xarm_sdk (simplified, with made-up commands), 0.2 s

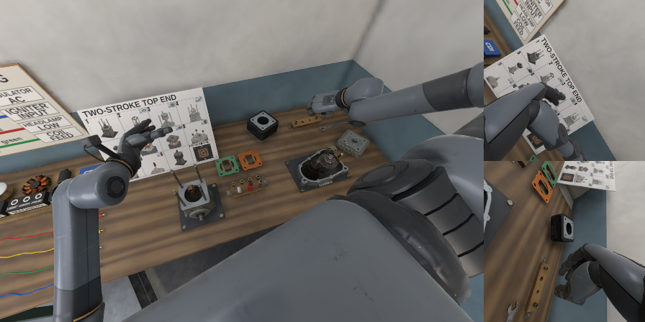R 471 -595 158, 35 -49 -80, 68 72 -14, 19, tips 17 29 124, 25 65 125, 6 65 124, -13 40 67. L 549 0 295, 37 -92 -10, -83 -38 40, 96, tips 17 13 122, 29 -106 123, 6 -107 125, -18 -107 121. Base. Camera 112 -34 677, 48 -27 -83, -48 -88 0
right.set_servo_cartesian([471.2, -595.4, 158.2, -169.8, 35.9, 142.8])
right.set_gripper_position(171)
right.move_thumb(17.2, 29.2, 124.0)
right.move_index(25.1, 65.0, 124.9)
right.move_middle(5.6, 65.0, 124.3)
right.move_ring(-13.1, 40.4, 66.6)
left.set_servo_cartesian([549.1, -0.4, 294.7, 104.7, -65.6, 8.5])
left.set_gripper_position(850)
left.move_thumb(16.8, 12.6, 122.0)
left.move_index(29.1, -106.0, 123.5)
left.move_middle(5.6, -106.9, 124.6)
left.move_ring(-18.0, -107.0, 121.0)
base.move(0.0, 0.0, 0.0)

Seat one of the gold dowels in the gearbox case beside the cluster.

right.set_servo_cartesian([521.7, -601.5, 163.3, -168.9, 37.5, 138.4])
right.set_gripper_position(174)
right.move_thumb(17.2, 28.9, 124.0)
right.move_index(24.9, 65.5, 124.9)
right.move_middle(5.6, 65.2, 124.4)
right.move_ring(-13.1, 40.4, 66.7)
left.set_servo_cartesian([549.1, -0.4, 295.2, 104.6, -65.7, 8.6])
